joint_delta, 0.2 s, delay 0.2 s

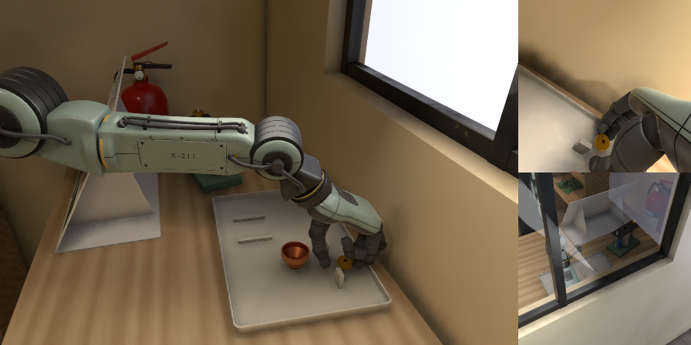R joints 14 49 38 7 -51 -11, 855 -157 826, 0 0 -100, 100 -10 0, 36, tips 20 29 148, 31 84 150, 8 84 150, -13 48 80. Torso joints 630. Camera 590 -630 1289, 21 85 -49, 97 -24 0

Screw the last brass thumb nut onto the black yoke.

R501494504501501498501t500500500i500500500m500500500r500501500
